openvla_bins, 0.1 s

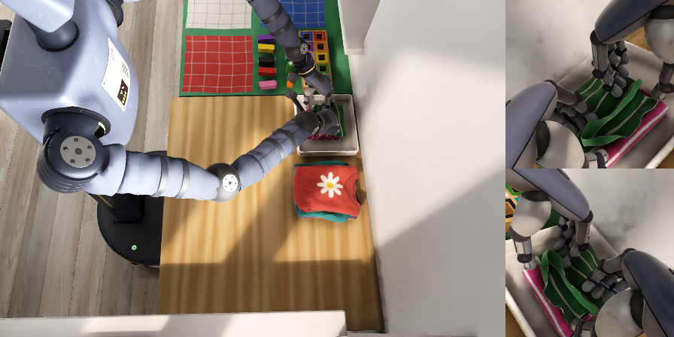R 212 -137 1314, -9 24 97, 87 -46 19, 34, tips 15 22 124, 21 71 125, 4 71 125, -13 71 122, -27 74 109. L 211 -207 1355, -8 59 80, -95 -29 12, 34, tips 15 -22 124, 21 -71 126, 4 -71 126, -13 -71 121, -28 -74 109. Base. Camera 1985, 1 -37 -93

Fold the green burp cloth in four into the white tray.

126 128 128 128 127 129 91 128 128 128 128 128 128 128 128 128 128 128 128 128 128 128 125 128 128 128 127 128 90 128 128 128 128 128 128 128 128 128 128 128 128 128 128 128 128 128 128
